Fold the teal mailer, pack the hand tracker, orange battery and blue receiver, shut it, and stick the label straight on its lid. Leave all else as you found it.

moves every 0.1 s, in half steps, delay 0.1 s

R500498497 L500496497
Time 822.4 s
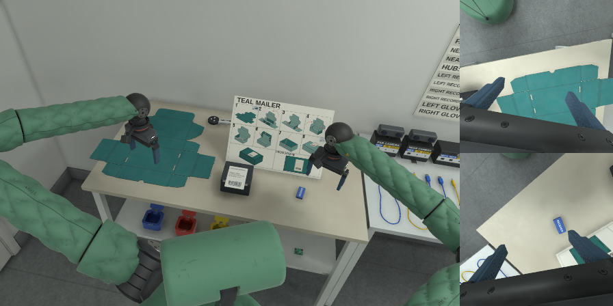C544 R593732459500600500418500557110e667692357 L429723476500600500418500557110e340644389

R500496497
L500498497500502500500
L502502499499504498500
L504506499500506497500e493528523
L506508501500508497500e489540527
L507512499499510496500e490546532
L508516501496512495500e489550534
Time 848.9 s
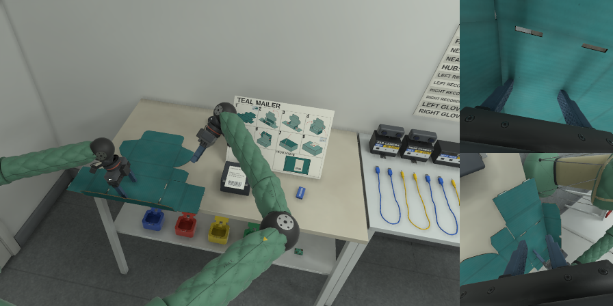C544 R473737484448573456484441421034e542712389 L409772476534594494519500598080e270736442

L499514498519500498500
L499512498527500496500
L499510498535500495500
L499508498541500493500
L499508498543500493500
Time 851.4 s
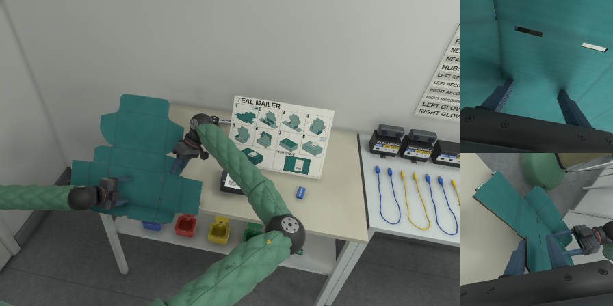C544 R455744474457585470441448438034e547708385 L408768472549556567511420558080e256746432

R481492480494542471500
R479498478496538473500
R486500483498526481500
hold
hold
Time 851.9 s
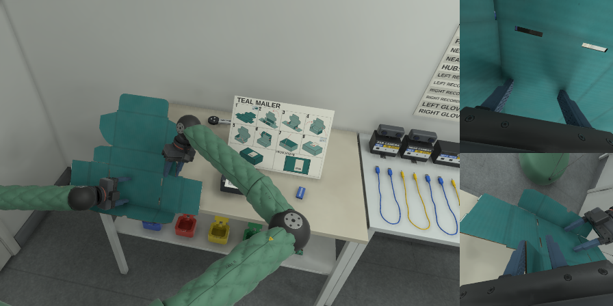C544 R451744470467592478418460459034e548703384 L408768472549556567511420558080e256746432

hold
hold
hold
R500496497
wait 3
R500496500497500500500
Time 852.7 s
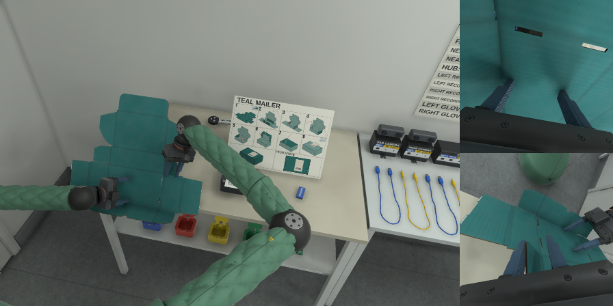C544 R452744470466591477418460459034e548703383 L408768472549556567511420558080e256746432

R500496500496500501500
hold
hold
R499498498500500500466
hold
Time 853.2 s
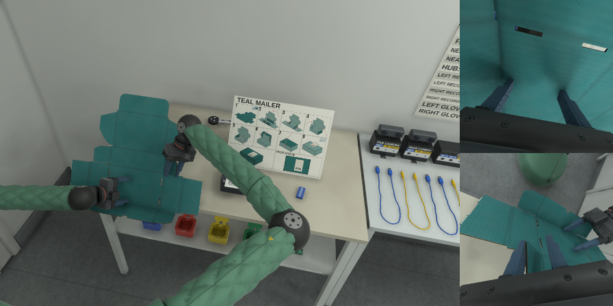C544 R452744470466591476419459459033e547703384 L408768472549556567511420558080e256746432

hold
hold
hold
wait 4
R497502503503506495500 L501510514496500501500
R494506505507514489500 L501512514487500503500
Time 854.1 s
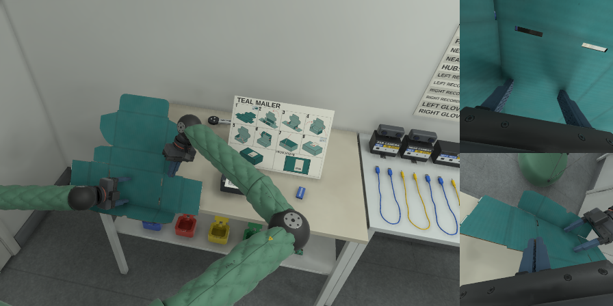C544 R452744470466591476418459459002e547703384 L408768472549556567512420559080e256746432

R491510508511518486500e494486508 L501512517483498504500
R491514508513520484500e494484505 L503514516481498505500
R489516509515522483500 L503514516479498506500e514486514
R489520509516524485500 L501516514477500506500e514486514
R488522510515526483500 L504514517475500505500
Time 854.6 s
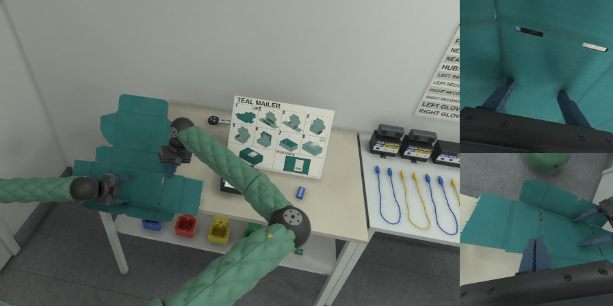C544 R450747472476597490408474471002e547697384 L408769473546570554515434573080e258740435

R486528509517528483500 L503516516474498506500
R486528509519528485500 L501518514474498506500
R485532507519530485500 L501518514474498506500
R485532507517530486500 L501520514474498506500
R485534507517532486500 L502520512474498506500
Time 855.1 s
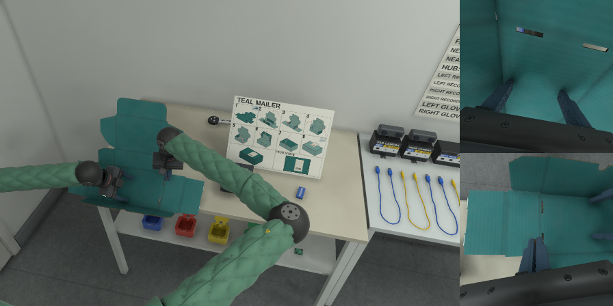C544 R446755475491599509401491494002e545696386 L408770474542584533518456588080e262736438

R485534507517530489500 L502520512474498506500
R485536507517530489500 L502520509475498505500
R484534505518530490500 L501520507477498506500
R485534504516528492500 L501520507478500505500
R487532503515526493500 L499522506480500504500
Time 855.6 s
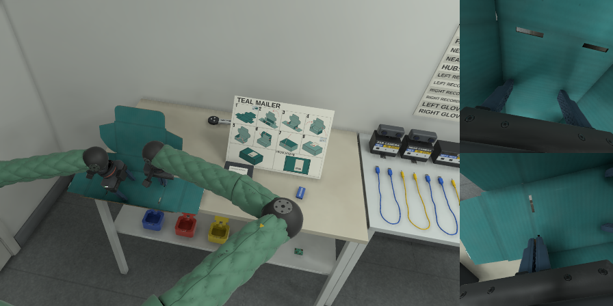C544 R443764477506597525402501520002e541698391 L409771475537592510519482596080e267735441

R488530504513524494500 L501522504481500505500
R490528503512522496500e479514522 L500522503484498505500e522506508
R490524503510520497500 L500520503487500503500
R493522501509512498500 L500520503494500502500
R497524500
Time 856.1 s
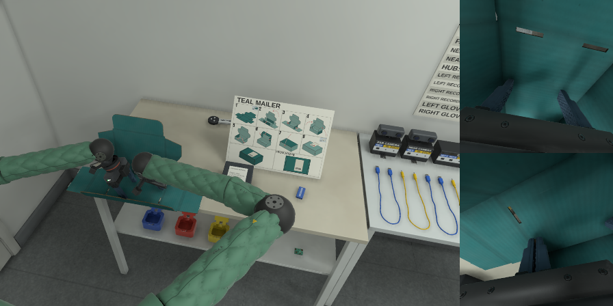C544 R440771478516593534408502540002e537700395 L409772476534594493520500598080e270735442

R502530499 L500518500
R502536499
R503534500491500502500
hold
hold
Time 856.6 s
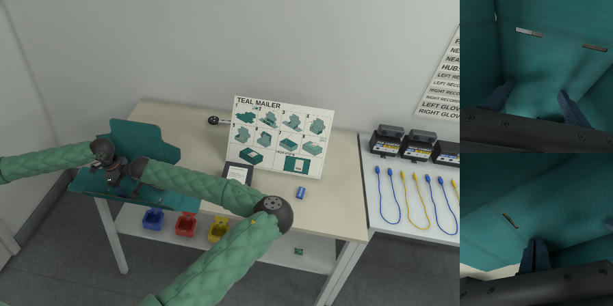C544 R439772478517591537409501541002e537701395 L409772476534594493520500598080e271735443

L477492506489480493460
L453470512477458485460
L428462520468438477460
L422466522463430473462e408514444
L417478524462428472500e403514435
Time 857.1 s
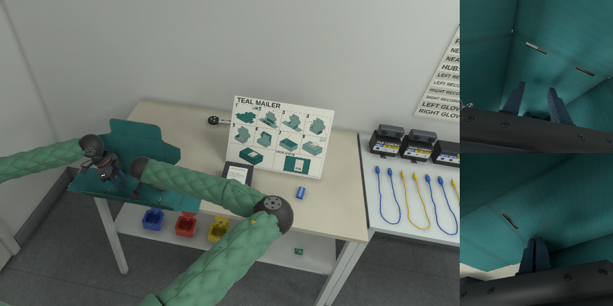C544 R439772478517591537409501541002e537701395 L398768478548588491489516598040e255738434

L419480527462428472500e409514432
L415488538460426470500e409514427
L415494551460426470500e419510429
L414502562460428470500
L416508574462428472500
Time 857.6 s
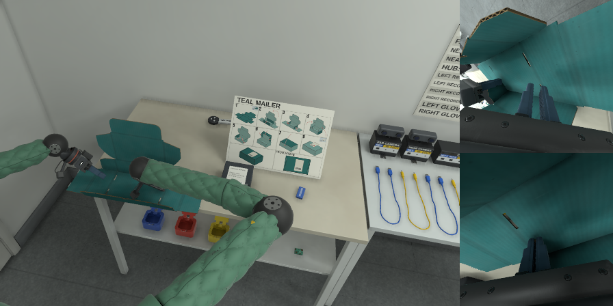C544 R439772478517591537409501541002e537701395 L377765489571571503443555562012e232740416

L439510581469444478500
L473506584480462485500
L511506576488478492500
L541502557e551516544
L558498514e543510537
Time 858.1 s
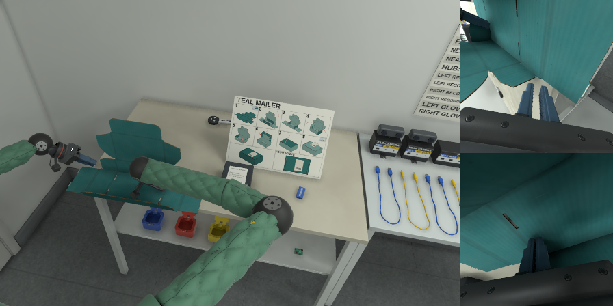C544 R439772478517591537409501541002e537701395 L368767508577561517437573525012e234743416

L559496475e526504523
L540496439e500500500
L523492424e483496485
L534494421e490500490
L552494431e508504506
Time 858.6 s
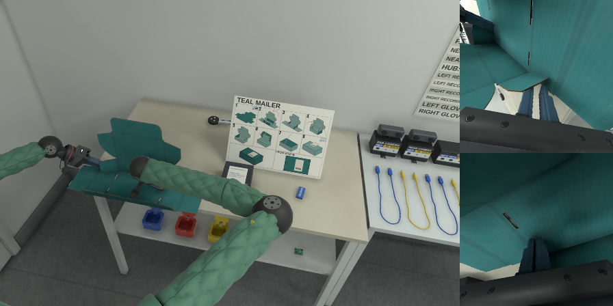C544 R439772478518591537409501541002e537701395 L377767499577561517436573525012e234742416

L569496452
L576498476
L579500505
L571500524
L546500522
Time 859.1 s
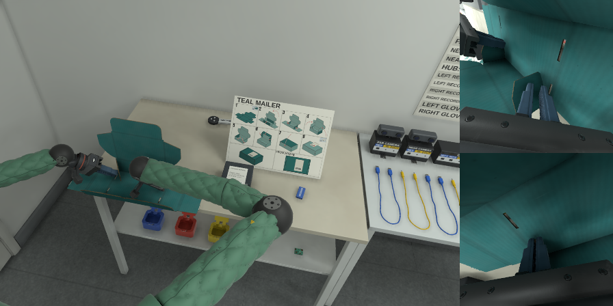C544 R439772478518591537409501541002e537701395 L395766493577562517436573525012e245745424

L518498509
hold
L493496495
L458500470498500501500
L417500446494502502500e426482447
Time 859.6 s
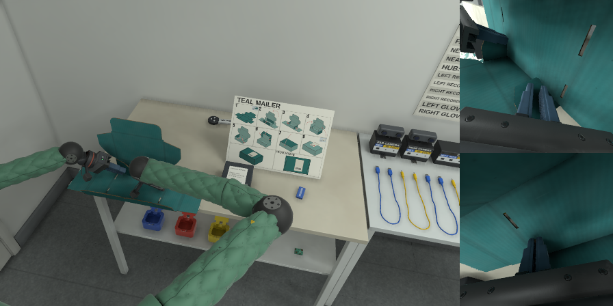C544 R439772478518591537409501541002e537701395 L398766494577562517436573525012e244745423

L387496447484508503500e415472437
L378490455475512505500e426472441
L377486448467516507500e433470443
L392486431467516507500e440470446
L421498412474514506500e446476446
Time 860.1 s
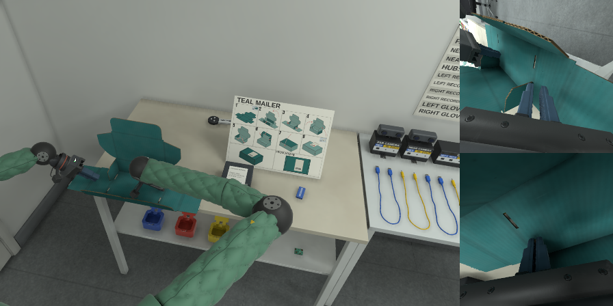C544 R439772478518591537409501541002e537701395 L369765480575566499435574517012e224737407

L455516400481510505500e453486448
L494530401
L524532419496502501500
L543518465
L547494510
